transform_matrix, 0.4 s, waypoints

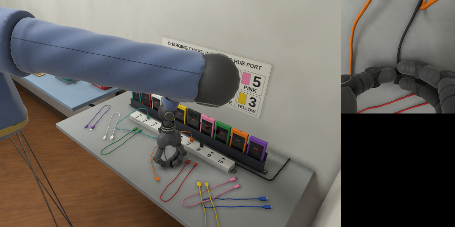R 609 -353 857, -3 -11 -99, 96 -28 0, 3, tips 0 -15 159, 15 8 160, -15 13 161. Base. Camera 39 -950 1661, 58 61 -54, 73 -69 1
matrix: 0.276 0.961 -0.031 0.609 0.955 -0.278 -0.106 -0.353 -0.110 -0.001 -0.994 0.857; gripper: 0.003; thumb: 0.000 -0.015 0.159; index: 0.015 0.008 0.160; middle: -0.015 0.013 0.161
base: 0.000 0.000 0.000

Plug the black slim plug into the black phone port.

matrix: 0.276 0.961 -0.031 0.609 0.955 -0.278 -0.106 -0.353 -0.110 0.000 -0.994 0.856; gripper: 0.019; thumb: 0.000 -0.022 0.158; index: 0.015 0.020 0.160; middle: -0.015 0.020 0.159
